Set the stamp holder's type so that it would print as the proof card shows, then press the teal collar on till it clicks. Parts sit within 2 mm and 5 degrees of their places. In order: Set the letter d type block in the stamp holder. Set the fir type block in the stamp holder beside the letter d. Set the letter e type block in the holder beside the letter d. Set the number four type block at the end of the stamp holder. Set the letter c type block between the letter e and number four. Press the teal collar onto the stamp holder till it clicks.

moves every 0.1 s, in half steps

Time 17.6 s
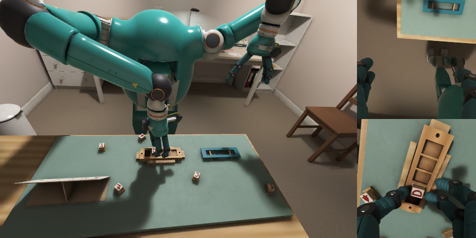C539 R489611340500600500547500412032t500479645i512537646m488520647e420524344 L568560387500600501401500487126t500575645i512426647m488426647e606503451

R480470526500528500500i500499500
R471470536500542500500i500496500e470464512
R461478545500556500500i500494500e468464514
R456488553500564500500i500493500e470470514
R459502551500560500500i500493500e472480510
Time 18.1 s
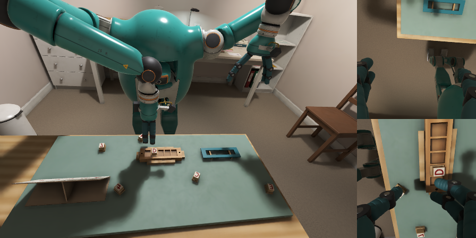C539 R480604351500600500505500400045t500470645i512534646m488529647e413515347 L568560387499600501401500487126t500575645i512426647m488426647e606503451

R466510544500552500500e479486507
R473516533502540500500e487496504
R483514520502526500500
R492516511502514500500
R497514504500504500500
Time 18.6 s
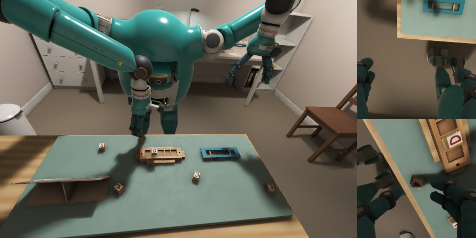C539 R474607359500600500474500404042t500470645i512530646m488529647e409514348 L568560387500600501401500486126t500575645i512426647m488426647e606503451

hold
hold
hold
R500510498
R500522498500502500500
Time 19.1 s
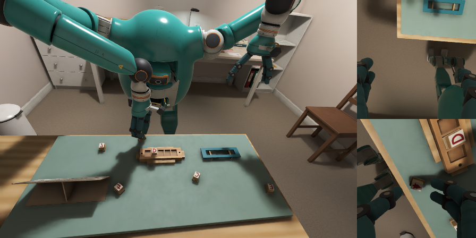C539 R474610359500600500473500404042t500470645i512530646m488529647e410515348 L568560387500600501401500487126t500575645i512426647m488426647e606503451

R502532498
R502536498500502500500
R500530500
R500518500
R500508500
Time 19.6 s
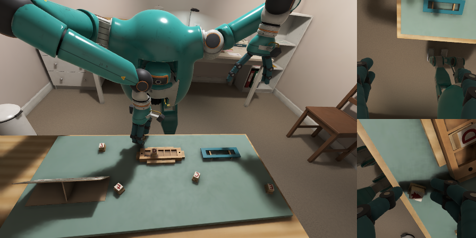C539 R474617359500600500472500404042t500470645i512530646m488529647e412520346 L568560387500600501401500487126t500575645i512426647m488426647e606503451

hold
hold
hold
Rt500515500i500503500m500485500
hold
Rm500488500
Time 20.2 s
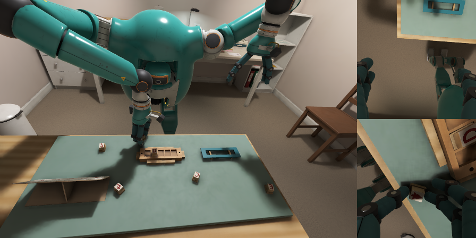C539 R474617359500600500472500404025t500482646i512532646m488517647e412520346 L568560387500600501401500487126t500575645i512426647m488426647e606503451

Rt500504500
Rt500503499m500496499
Rt500504499m500495498
Rt500505499m500493498
Rt500505498m500492497
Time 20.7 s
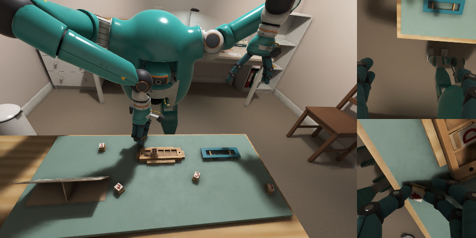C539 R474617359500600500472500404023t500484646i512532646m488516647e412520346 L568560387500600501401500487126t500575645i512426647m488426647e606503451

Rt500506498m500490497
Rm500489496
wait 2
R500492500
R500484498500498500500
R503476490500490500500
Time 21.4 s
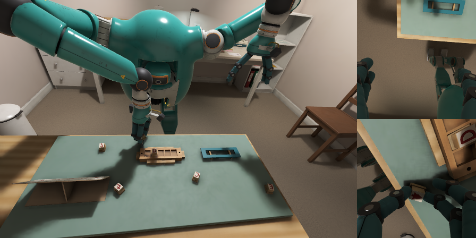C539 R474616359500600500472500404023t500484646i512532646m488516647e411519346 L568560387500600501401500487126t500575645i512426647m488426647e606503451

R508472483500480500500
R514468470500466500500
R520468458500452500500e504490503
R523476449500440500500e512498500
R526484445500432500500e515508496
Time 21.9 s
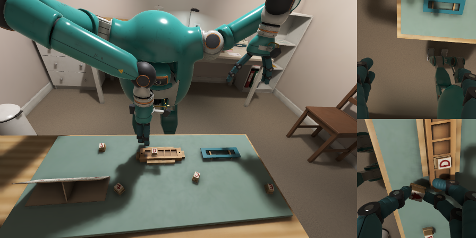C539 R478608349500600500508500400023t500484646i512532646m488516647e412517347 L568560387500600501401500487126t500575645i512426647m488426647e606504451

R523494449500438500500
R518508460500450500500
R512514473500466500500
R506512483498480500500
R503512492498490500500
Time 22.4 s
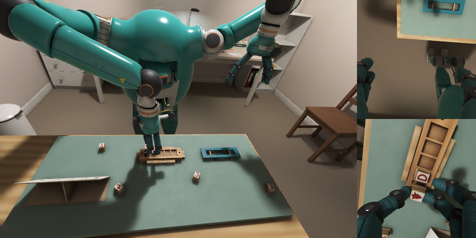C539 R483609340500600500547500412023t500484646i512532646m488516647e415521345 L568560387500600501401500487126t500575645i512426647m488426647e606503451

R502510498
R500506500
hold
hold
hold
R500502500
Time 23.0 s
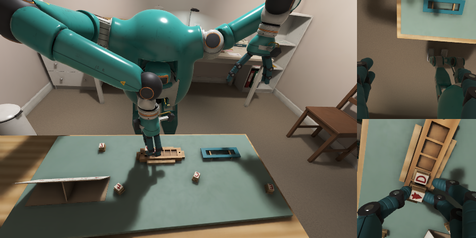C539 R483611339500600500548500413023t500484646i512532646m488516647e415522345 L568560387500600501401500487126t500575645i512426647m488426647e606503451

R500506500
R500506500500502500500
R500506500
hold
hold
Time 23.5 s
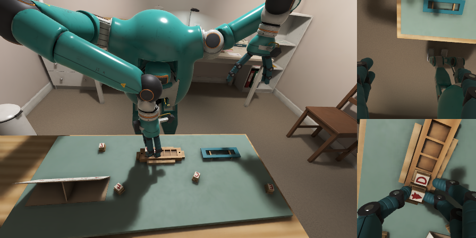C539 R483612339500600500548500412023t500484646i512532646m488516647e415523345 L568560387500600501401500487126t500575645i512426647m488426647e606503451

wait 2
R500502500
R500506500
R500508500
R500508500
R500506500
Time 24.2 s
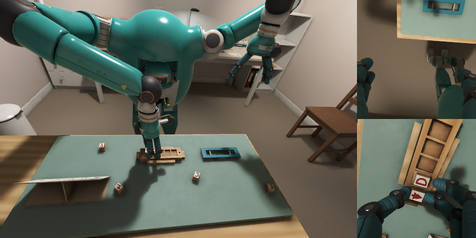C539 R483614339500600500548500412023t500484646i512532646m488516647e415524344 L568560387500600501401500487126t500575645i512426647m488426647e606503451

R498504500
hold
R500500500
hold
Lt500496500i500504500m500504500
L500500500500498500500t500488500i500512500m500512500
Lt500488500i500512500m500512500
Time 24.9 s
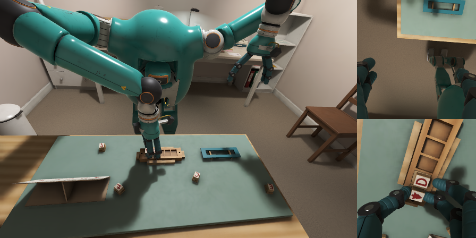C539 R483614339500600500548500412023t500484646i512532646m488516647e415524344 L568560387500600501401500486126t500572646i512429647m488429647e606503451

Lt500490500i500511500m500511500
Lt500493500i500511500m500511500
Lt500495500i500511500m500511500
Lt500495500i500511500m500511500
Lt500494500i500511500m500511500
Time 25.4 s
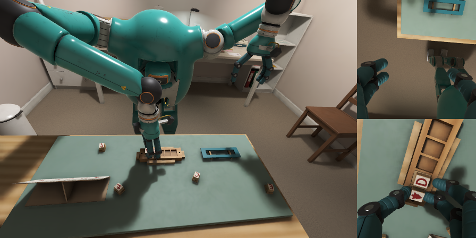C539 R483614339500600500548500412023t500484646i512532646m488516647e415524344 L568560387500600501401500486090t500557646i512450647m488450647e606503451

Lt500492500i500511500m500511500
Lt500491500i500511500m500511500
Lt500491500i500512500m500512500
L500500498t500491500i500511500m500511500
L505498491498496502500t500491500i500505500m500505500
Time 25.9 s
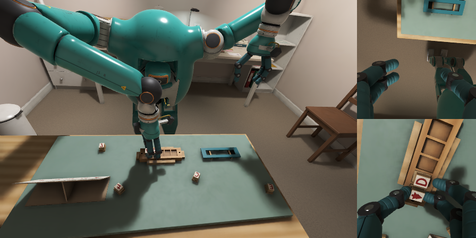C539 R483614339500600500548500412023t500484646i512532646m488516647e415524344 L568560387500600501401500486061t500544646i512467647m488467647e606503451

L511496479495492505500t500492500i500504500m500504500e511516493
L519492464493488507500t500489500e520530485
L529492450490484511500t500492498i500509498m500509498e526538475
L537494436490478513500t500497500i500501500m500501500e529546468
L543498425490474515500t500494499i500504499m500504499e528552457
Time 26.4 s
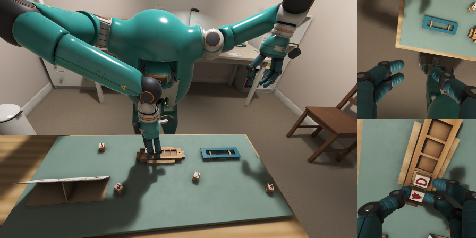C539 R483613339500600500548500412023t500484646i512532646m488516647e415524344 L574558376492599493404490473041t500532645i512474646m488474646e612511446

L546506415492470517500t500498500i500497500m500497500
L547512408494468515500t500499500i500498500m500498500e523560437
L546524401498468514500e517562422
L538532398503468510500e506556412
L530542397507466507500e495554402
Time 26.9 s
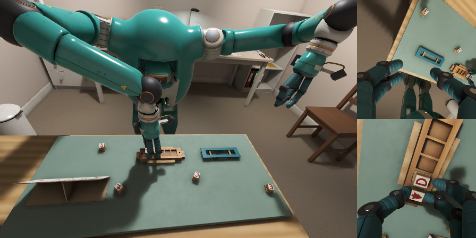C539 R483614339500600500548500412023t500484646i512532646m488516647e415524344 L586563350481597486419476447041t500530645i512471646m488471646e617528427

L520546398510468503500e485544401
L509548402510470499500e475536402
L500546409511472493500e466524407
L495542421514476490500e460514412
L489536430512478486500e455508415
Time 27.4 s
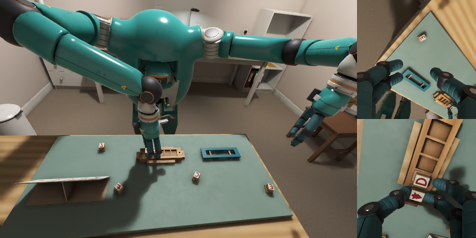C539 R483614339500600500548500412023t500484646i512532646m488516647e415524344 L588575325485599493436485425041t500530645i512471646m488471646e609536400

L486530440510480483500e455504429
Rt500501500m500498499 L487516450506484485500e459496444
Rm500497499 L489512462506488487500
Rm500496498 L492510473506490489500
Rt500502499m500494498 L494504483503494492500
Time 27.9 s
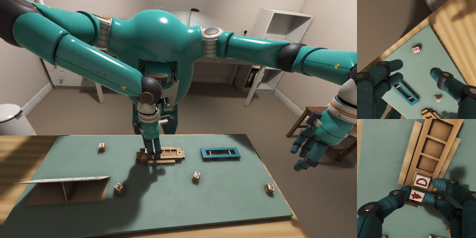C539 R483614339500600500548500412024t500483646i512532646m488516647e415524344 L586580313498600500446499416041t500530645i512471646m488471646e598537385

Rt500503498m500492498 L497502492
Rt500504497m500491497
hold
hold
hold
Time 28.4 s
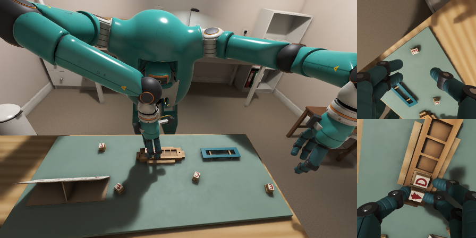C539 R483614339500600500548500412024t500483645i512532646m488515647e415524344 L585581312500600500447500415041t500530645i512471646m488471646e597537384

R500500500500502500500t500501500m500499500 L500510500
R500500500500504500500t500500501m500500501 L500522500
Rt500499500i500502500m500502500 L500544500
R500498500t500497499i500503500m500502499 L500562500
R500492500500498500500t500496499i500505500m500504499 L500578500
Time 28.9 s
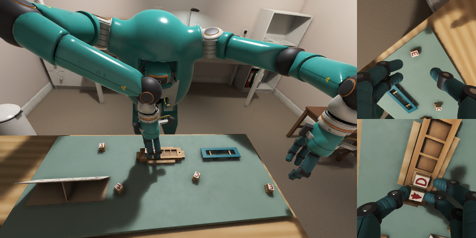C539 R483614339500600500546500411026t500482645i512533646m488517647e415524344 L585588312500600500447500415041t500530645i512471646m488471646e598541385

R498482500t500490500i500507500m500511500 L500582500
R490472499t500491501i500504500m500511500 L500574500
R478464497t500493501i500499500e476470511 L500558500498498500500
R458458496i500496500 L500536500
R442454494i500494500 L500522500
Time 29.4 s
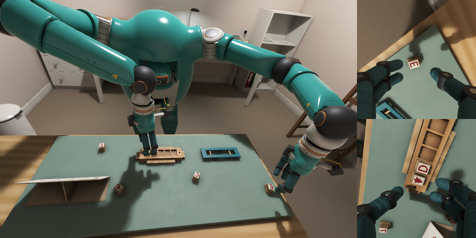C539 R478606339500600500547500412045t500471646i512537646m488528647e409519347 L585607312500600500448500415041t500530645i512471646m488471646e599548385

R423456489t500499500i500493500
R411464488i500494500
R401466486
R399468486e409488548
R397468486e418486553
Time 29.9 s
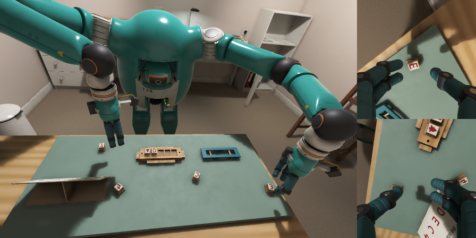C539 R453595336501600500547499412042t500470646i512530646m488529647e385514357 L585608312500600500447499415041t500530645i512471646m488471646e599549385

R399468488
R401470486
R407474487
R423476489
R437480491
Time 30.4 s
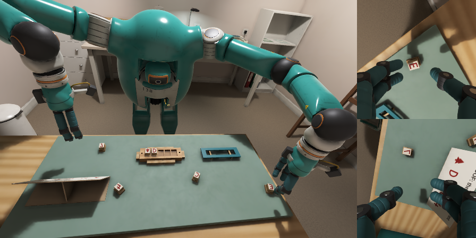C539 R430588333501600500547500412042t500470646i512530646m488529647e366515372 L585608312500600500447499415041t500530645i512471646m488471646e599549385

R456488494
R474494496
R488496498
hold
hold
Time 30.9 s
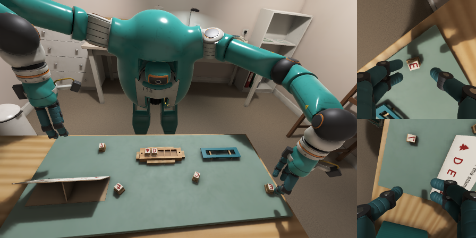C539 R421585332500600500547500412042t500470646i512530646m488529647e362515376 L585608312500600500447500415041t500530645i512471646m488471646e599549385

hold
L502512502
L501524504
L503536505
L503542505
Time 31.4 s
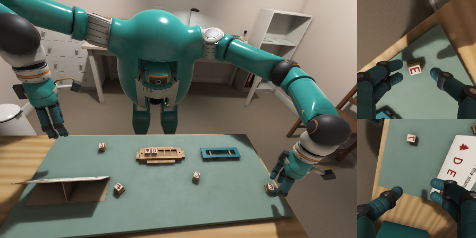C539 R421585332500600500547500412042t500470646i512530646m488529647e362515376 L586614312500600500447500415041t500530645i512471646m488471646e599551386

L502534502
L500520500
L500508500500500498500
hold
hold
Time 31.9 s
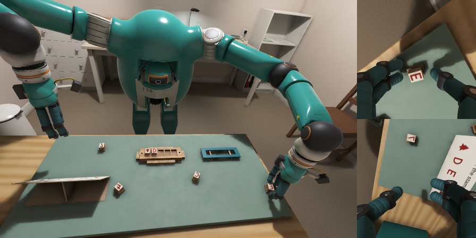C539 R421585332500600500547500412042t500470646i512530646m488529647e362515376 L586618313500600500447500415041t500530645i512471646m488471646e599553386

L502500500
Lt500491500i500496500m500509500
Lt500486500m500514500
hold
hold
Lm500503500
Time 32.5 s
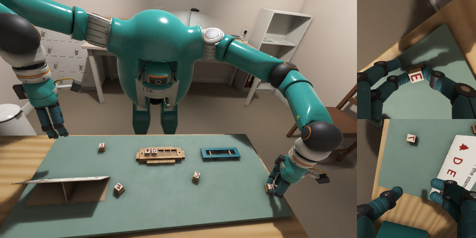C539 R421585332500600500547500412042t500470646i512530646m488529647e362515376 L586618313500600500447500415025t500517646i512468646m488483647e599553386

Lt500497500m500504500
Lt500495500m500506500
Lt500494499m500507499
Lt500493498m500508498
Lt500493497m500509496
Lt500493496m500511495
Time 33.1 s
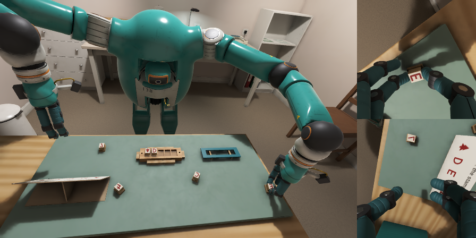C539 R421585332500600500547500412042t500470646i512530646m488529647e362515376 L586618313500600500447500415023t500515646i512468646m488484648e599553386

hold
hold
L498492500
L496482499500502500500
L485474504500512500500
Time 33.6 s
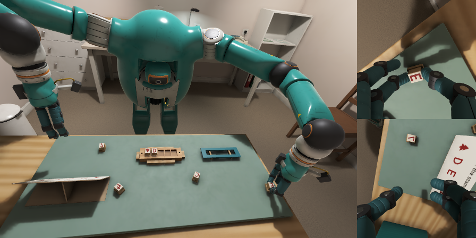C539 R421585332500600500547500412042t500470646i512530646m488529647e363515376 L585615313500600500446500416022t500515645i512468646m488484647e599552386

L471472508500526500500
L450472513500542500500
L431474519500558500500
L414480524502574500500
L401486527502586500500
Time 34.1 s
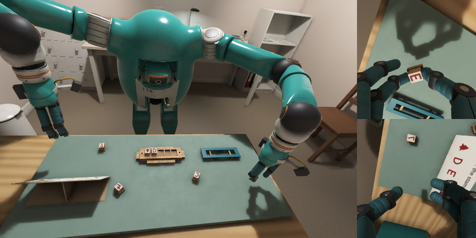C539 R421585332500600500547500412042t500470646i512530646m488529647e362515376 L568609318501600500411500455022t500515645i512468646m488484647e600550386

L395492530502592500500
L393494530502592500500e479496477
L393494530502592500500e474496472
R500500500 L391492529502592502500e468500469
L393492530500592502500
